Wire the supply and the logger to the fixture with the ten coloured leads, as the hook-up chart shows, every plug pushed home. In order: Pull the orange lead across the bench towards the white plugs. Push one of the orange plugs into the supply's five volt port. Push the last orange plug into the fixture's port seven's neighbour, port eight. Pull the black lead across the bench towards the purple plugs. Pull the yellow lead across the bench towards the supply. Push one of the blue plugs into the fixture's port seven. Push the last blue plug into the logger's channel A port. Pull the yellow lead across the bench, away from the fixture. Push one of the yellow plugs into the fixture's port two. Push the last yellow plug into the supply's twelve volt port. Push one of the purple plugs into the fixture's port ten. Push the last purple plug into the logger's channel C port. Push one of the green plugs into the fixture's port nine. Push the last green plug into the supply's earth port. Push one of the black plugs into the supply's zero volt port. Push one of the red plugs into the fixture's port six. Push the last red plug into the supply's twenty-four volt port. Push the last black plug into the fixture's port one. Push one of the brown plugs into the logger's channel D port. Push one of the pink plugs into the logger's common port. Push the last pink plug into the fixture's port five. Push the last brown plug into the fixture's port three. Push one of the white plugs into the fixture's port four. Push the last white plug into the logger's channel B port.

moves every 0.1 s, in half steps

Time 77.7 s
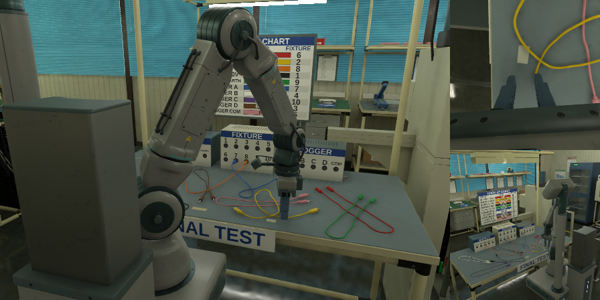C516 R543609463499600500512500599028e499487421

R480440502
R483444503
R489464502500500500500
hold
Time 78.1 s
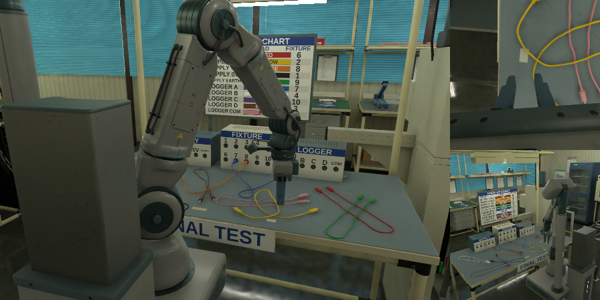C516 R539599464500600500512500599028e491483418

hold
hold
hold
R480498509502518511500
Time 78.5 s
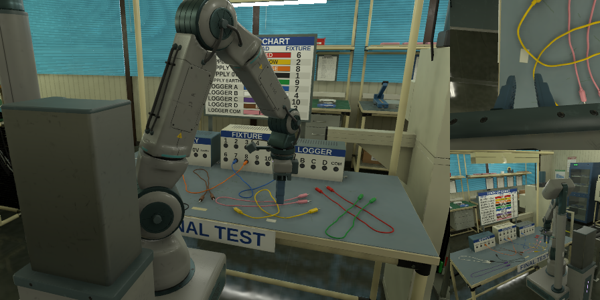C516 R539598464500600500511500599028e490483418

R457498521506536522500
R442496527508550530500
R435496528512554532500
R434496529515556533500
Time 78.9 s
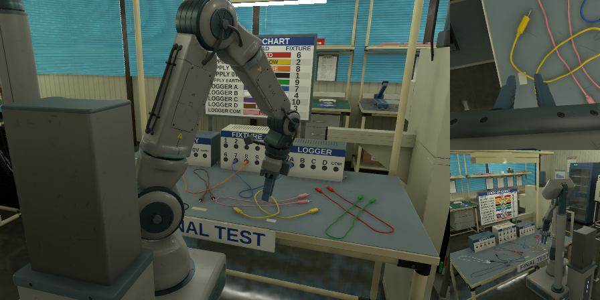C516 R529598469483598508542500591028e491483418

R434496529518558531500
R435496531522558529500
R436498530524554525500
R450516522520540518500
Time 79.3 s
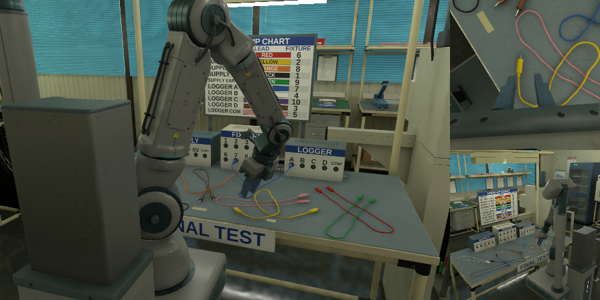C516 R515597475471590532574500567028e486482415

R470530513513526511500
R488526507506512506500
R497510502
hold
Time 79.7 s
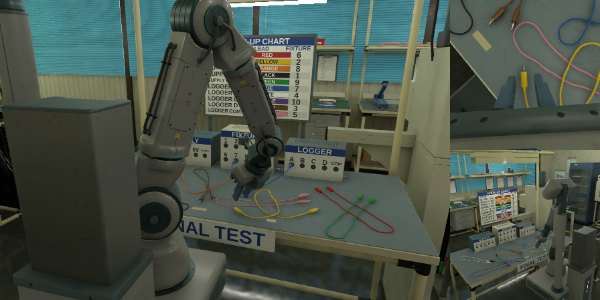C516 R511602477471587541582500558028e488482415

R500500500500500500500
R500504500
R496524500500504500500
R491546501500506500500
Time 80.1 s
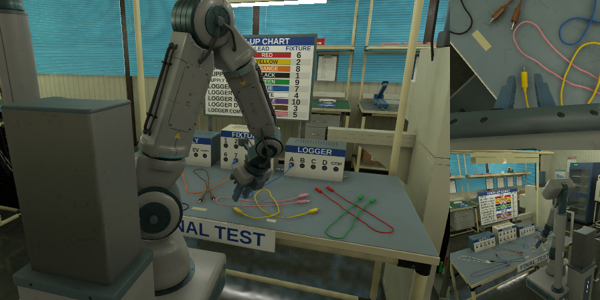C516 R511603477472587541582500557028e490483416

R494556501
R497550499500502500500e555522503
R499530498
hold
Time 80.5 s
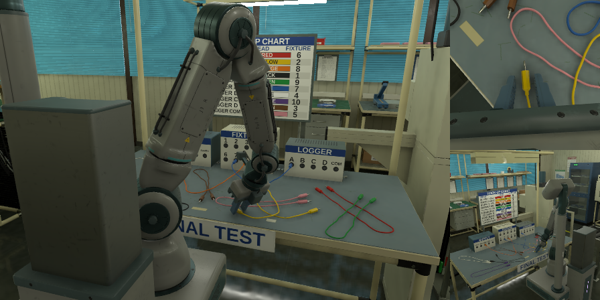C516 R510613477472587542584500555028e500487417

hold
R500500500500500500472
R500500500
hold
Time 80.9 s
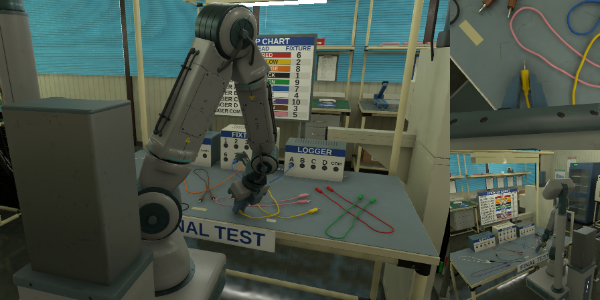C516 R510613477472587542584500555011e500487417

hold
hold
hold
R501470502
R500438504
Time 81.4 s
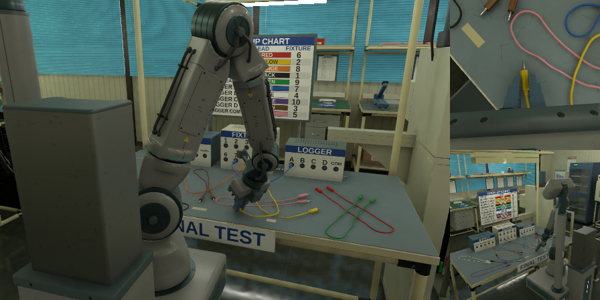C516 R510609477472587542584500555011e498486416

R499408514502504499500
R499402533500510500500
R497424571500522500500
R496454609500532500500
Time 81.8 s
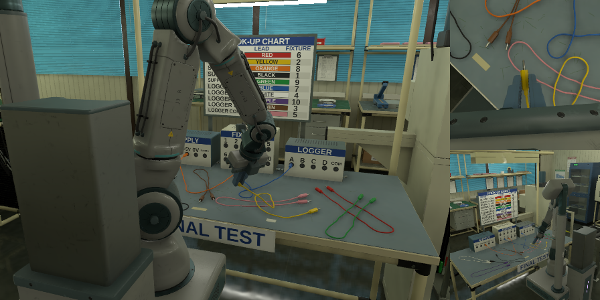C516 R509593487478587544589500545011e480480415

R496474632501538502500
R496478636501540502500
R496480636503540501500
R496480636502540499500
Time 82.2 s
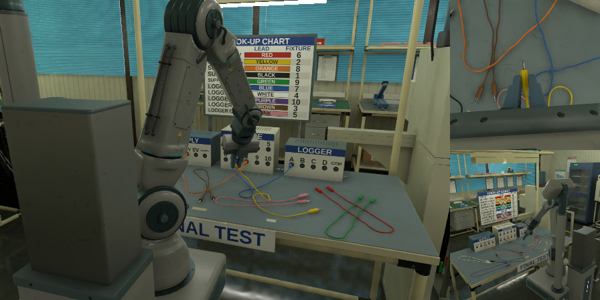C516 R509588515490587549598500519011e484482423

R498480635502542499500
R496480636500542500500
R495482635500540500500
R497484634502540499500
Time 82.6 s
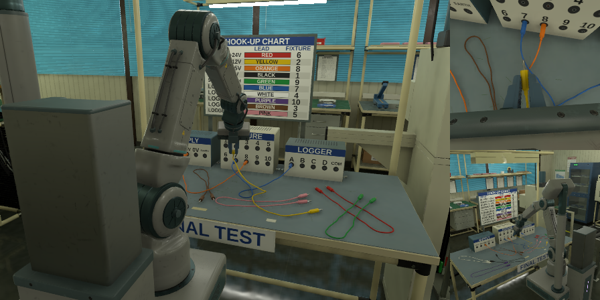C516 R508584542504587549600501491011e483487440

R498490631502540499500
R499500621502536499500
R501522585500524500500
R505540544
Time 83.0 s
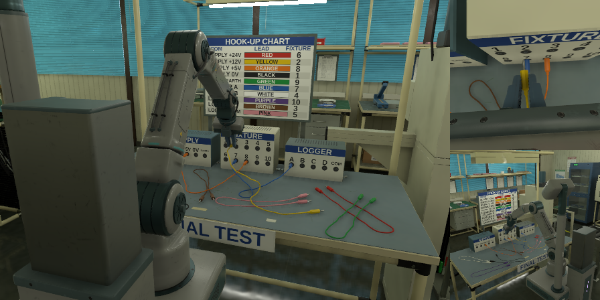C516 R508585564514587547595501470011e476496459

R507534512
R504514502502502499500
R500502500
R500500500499500498500
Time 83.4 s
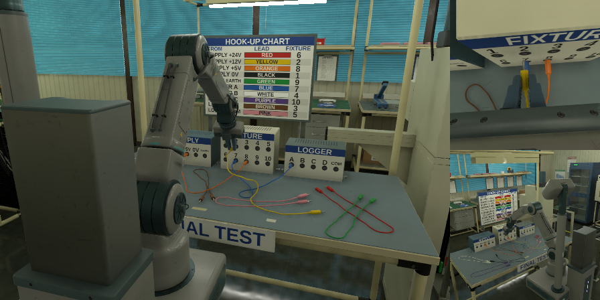C516 R508588564515586548595500469011e476498462

hold
hold
hold
R504500502500502500500
R507500508502504499500
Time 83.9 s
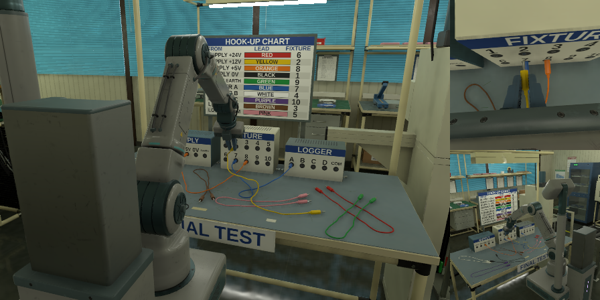C516 R509588565516587547595500469011e476498462

R506500515
R507500519
R509500523
R510500524
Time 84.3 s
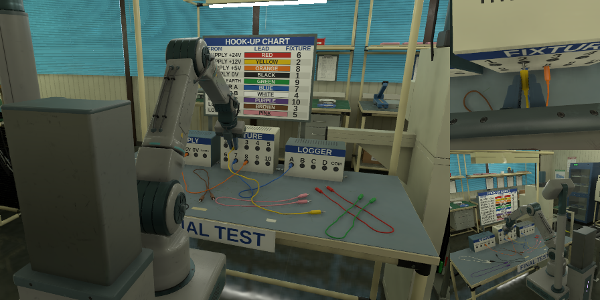C516 R510589568517586547595499468011e476500465

R509500527501500502500
R509500527
R509500523
R506500515
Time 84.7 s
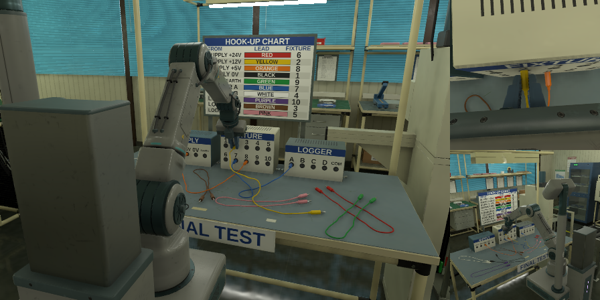C516 R511588571515587546595500468011e478503467

R503500505
R501500497
R500500496
R500500496
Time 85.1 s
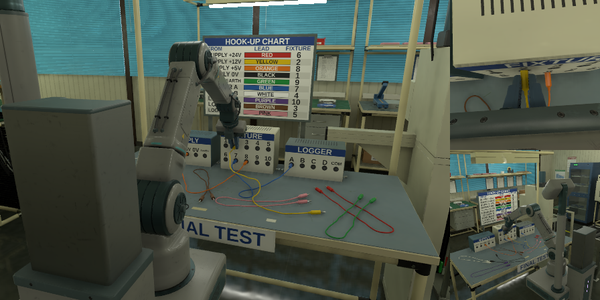C516 R511589571516586548595500468011e477502467

hold
hold
R500500496500500500517
hold
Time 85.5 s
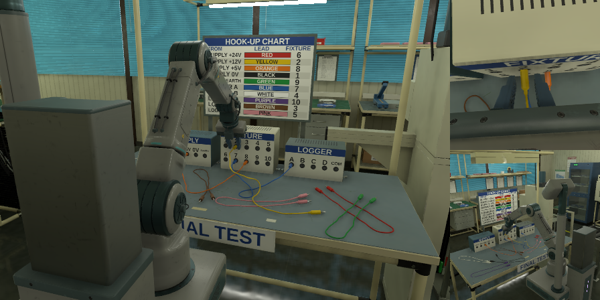C516 R511589570516586548595500468028e477502466

hold
hold
R498488492
R493468476
R501458451500506500500
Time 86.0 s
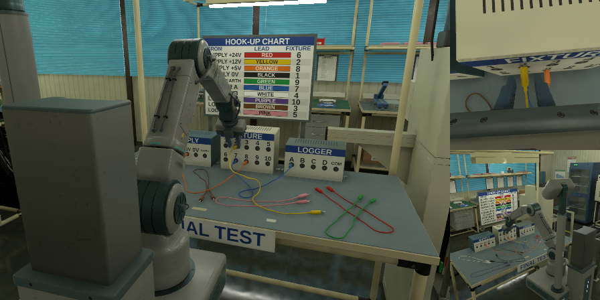C516 R510586568516586548595500468028e477499464

R524466421499518498500
R548486403499528498500
R563504394498534501500
R574516392498538501500
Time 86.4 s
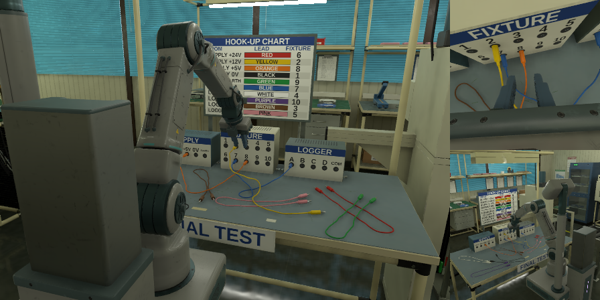C516 R518582550524586544588500452028e473491452

R578522392500540500500
R577522393500540500500
R578520392500540500500
R577520393498540501500
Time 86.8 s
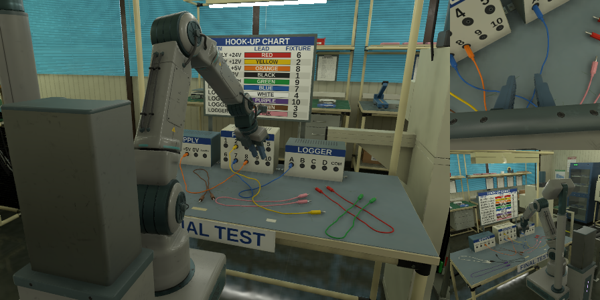C516 R534586527535586536571501429028e472488446

R577522393497540499500
R577520393499540498500
R577520393500538500500
R577520393500538500500
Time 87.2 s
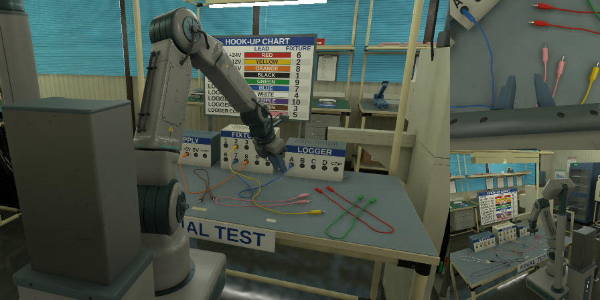C516 R549591505544586525549501413028e473487443

R578522392498540501500
R577522393498540501500
R577520393500540500500
R564528412499532498500
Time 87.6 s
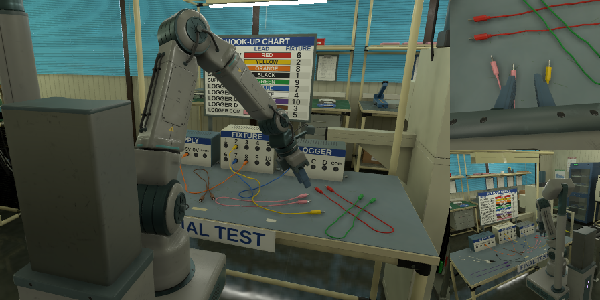C516 R565595483548587512522501403028e477488444

R540540442499522498500
R521538472
R507522489498504501500
hold
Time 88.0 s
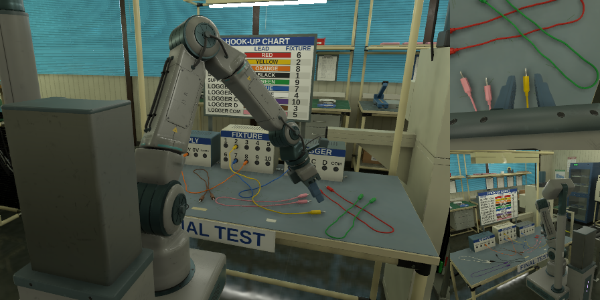C516 R571602475550587506512500401028e482491448

R499500503500500500500
R498498501
hold
R496512500500502500500
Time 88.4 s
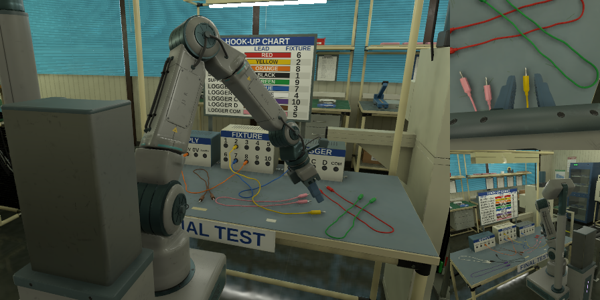C516 R571602475550587506512500401028e482491448

R494536501500504500500
R493552500500504500500
R495554499
R496540498501502502500
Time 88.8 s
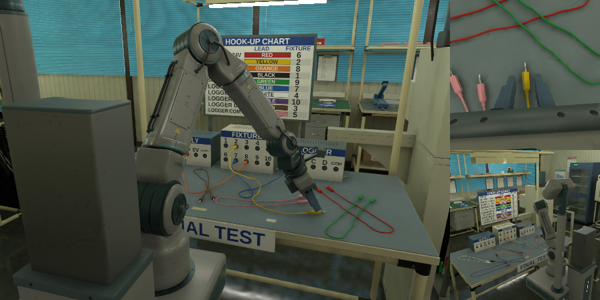C516 R570610475550587505510500400028e484494454

R498520501
R500504500500500500500
hold
R500500500500500500472
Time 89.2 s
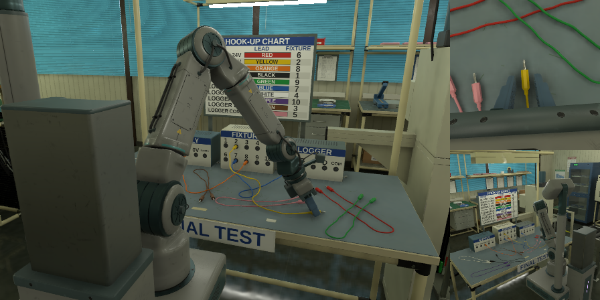C516 R569613475549587505509500400028e485496455

hold
hold
hold
hold
hold
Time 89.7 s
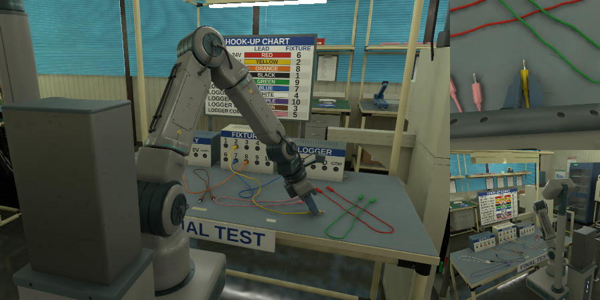C516 R569613475549587505509500400010e485496455

R500470500
R499438503
R489412509500496500500
R475408521500494500500
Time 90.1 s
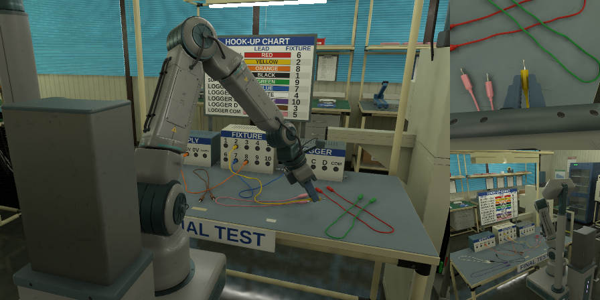C516 R568600476549587506511500401010e480491450

R446432546500486500500
R418468571499478498500
R404494586499474498500
R401500588500474500500
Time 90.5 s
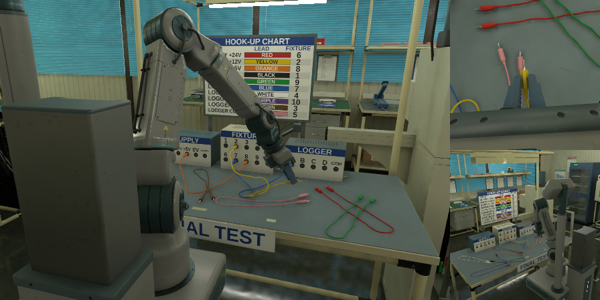C516 R552594491549586513526500403010e468487445

R400500586501474502500
R400502586501472502500
R398502587500472500500
R400502586500474500500
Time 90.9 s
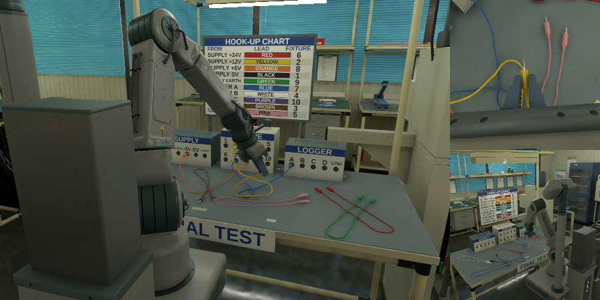C516 R531594508545587522544500410010e460487445

R400502586500474500500
R400502586500472500500
R400500586500472500500
R400502586501474502500
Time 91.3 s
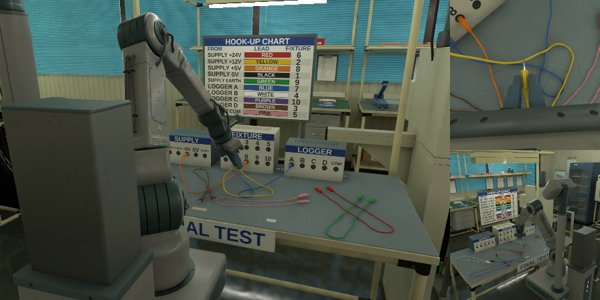C516 R511594526540587530560500420010e453489448

R400502586501474502500
R400502586500472500500
R400500583500472500500
R401500585501474502500
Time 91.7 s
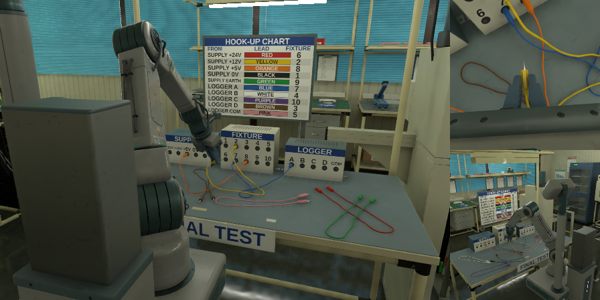C516 R490594544534587537574500433010e448493454

R401500585501474502500
R400502586500472500500
R400502586500472500500
R401502585501474502500
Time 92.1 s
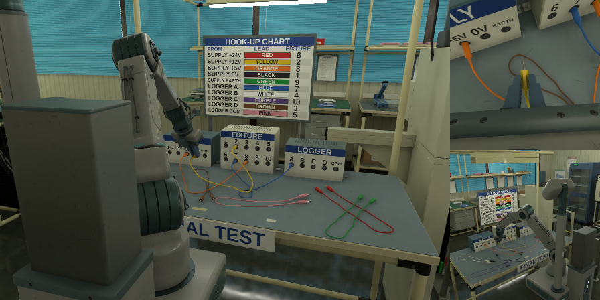C516 R470594562526587542586500448010e444498461

R401502585501474502500
R401502585502472499500
R407508582502474499500
R417516576501478502500
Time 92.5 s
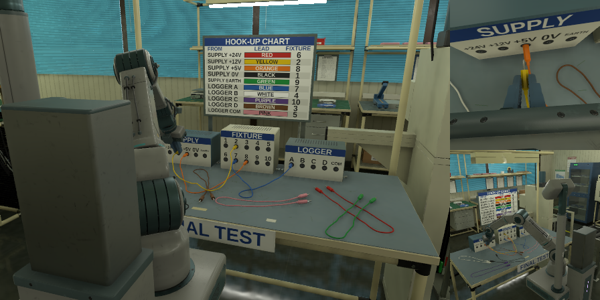C516 R450596579518587546594499465010e441507471

R448532554501486502500
R480542530501492502500
R496532509
hold
